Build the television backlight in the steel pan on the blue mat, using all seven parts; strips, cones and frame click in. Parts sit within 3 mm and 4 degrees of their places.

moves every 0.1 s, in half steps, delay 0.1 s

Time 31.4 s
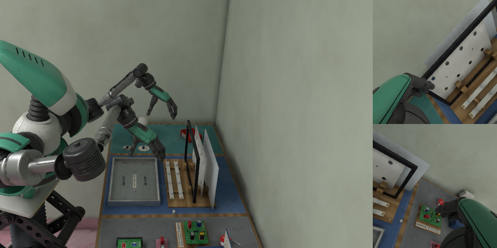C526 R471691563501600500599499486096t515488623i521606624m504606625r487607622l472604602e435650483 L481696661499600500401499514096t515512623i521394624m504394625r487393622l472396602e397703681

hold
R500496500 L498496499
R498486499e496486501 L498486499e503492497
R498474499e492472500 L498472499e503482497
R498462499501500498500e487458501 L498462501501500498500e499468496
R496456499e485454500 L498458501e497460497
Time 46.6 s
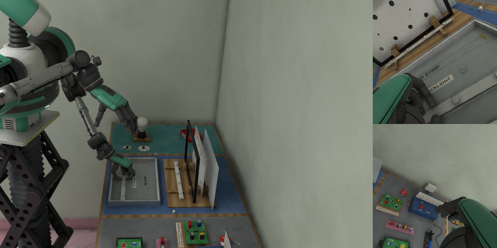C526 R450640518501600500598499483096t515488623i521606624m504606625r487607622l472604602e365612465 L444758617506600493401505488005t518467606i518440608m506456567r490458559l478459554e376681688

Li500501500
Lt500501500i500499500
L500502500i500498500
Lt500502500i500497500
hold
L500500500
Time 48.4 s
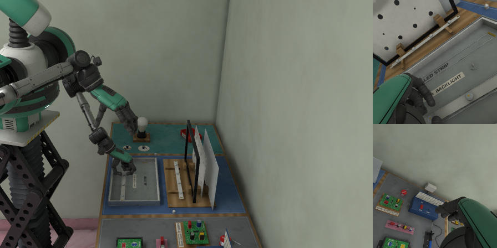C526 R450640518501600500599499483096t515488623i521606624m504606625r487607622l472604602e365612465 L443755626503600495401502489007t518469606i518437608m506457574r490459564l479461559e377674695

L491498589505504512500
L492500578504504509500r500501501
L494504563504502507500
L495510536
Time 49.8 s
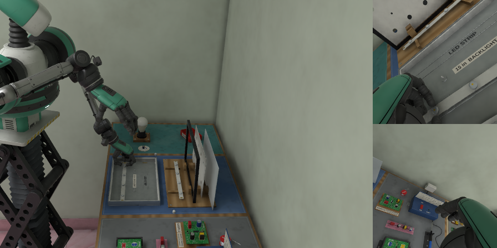C526 R450640518501600500598499483096t515488623i521606624m504606625r487607622l472604602e365612465 L440757645495600499401495491007t518469606i518437608m506457574r490460566l479461559e377663705

L504494499
L502490494
L504488478
L507490458
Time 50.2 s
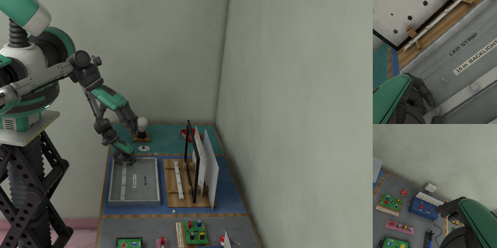C526 R450640518501600500598499483096t515488623i521606624m504606625r487607622l472604602e365612465 L440756645495600500401495491007t518469606i518437608m506457574r490460566l479461559e378663705

L507496436
L509500420501500498500e510554453
L511500412
L512500416
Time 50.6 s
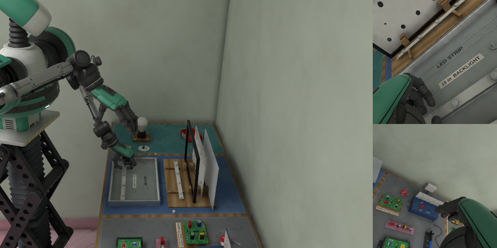C526 R450640518501600499598499483096t515488623i521606624m504606625r487607622l472604602e365612465 L442755630496600500400496491007t518469606i518437608m506457574r490460566l479461559e379674695

L507500434
L506500454
L502500478
hold
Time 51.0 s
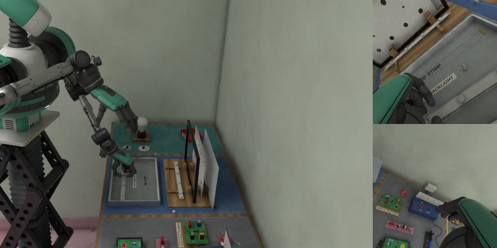C526 R450640518501600500598499483096t515488623i521606624m504606625r487607622l472604602e365612465 L443755617496600500400496491007t518469606i518437608m506457574r490460566l479461559e380680688

L500500500
hold
L501498504
L496498530
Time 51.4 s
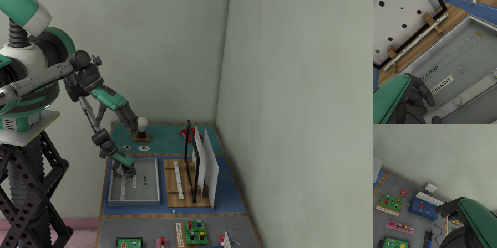C526 R450640518501600500598499483096t515488623i521606624m504606625r487607622l472604602e365612465 L443755617496600500400496491007t518469606i518437608m506457574r490460566l479461559e381681687

L493498560
L491498582
L491498591e494438563
L490500593498500501500
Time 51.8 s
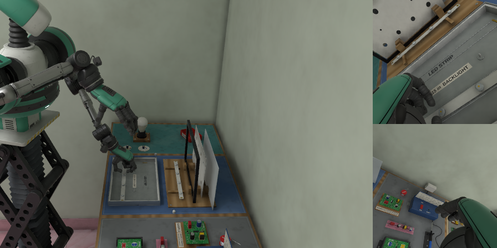C526 R450640518501600500598499483096t515488623i521606624m504606625r487607622l472604602e365612465 L442754630496600500400496491007t518469606i518437608m506457574r490460566l479461559e379674695

L490500586
L494506556
L498512524
L498512506
